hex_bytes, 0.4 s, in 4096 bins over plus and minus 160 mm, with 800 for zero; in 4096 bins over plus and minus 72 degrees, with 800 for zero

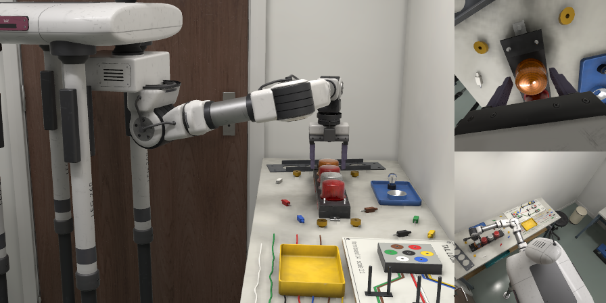R 291 470 1753, 1 100 -1, 99 -1 -10, 76. Base. Camera 1389, 0 24 97, 100 0 0

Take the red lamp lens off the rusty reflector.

7FB8018267FF7FB7FA87D800800800
